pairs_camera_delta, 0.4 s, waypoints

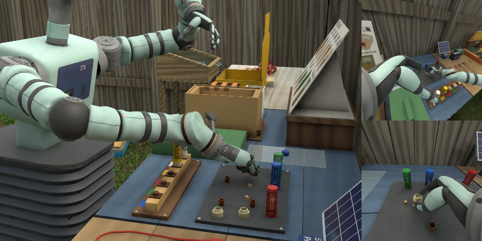R 174 129 1194, 42 58 70, 78 18 -60, 10, tips 13 24 104, 13 56 106, 5 37 59. L 45 -226 1332, -37 79 -48, -92 -23 32, 81, tips 13 10 103, 18 -89 104, 3 -89 105. Base. Camera 1351, 0 -96 -29

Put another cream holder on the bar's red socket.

R: position x=-86 y=-14 z=-15 rotation rx=+0.1 ry=+2.5 rz=+0.6 grip=-10 thumb thumb_x=+0 thumb_y=+4 thumb_z=-1 index index_x=+0 index_y=-4 index_z=-1 middle middle_x=+0 middle_y=+0 middle_z=-2 | L: position x=-1 y=+0 z=+0 rotation rx=+0.1 ry=+0.0 rz=-0.1 | base forward=+0 left=+0 turn_left=+0.0
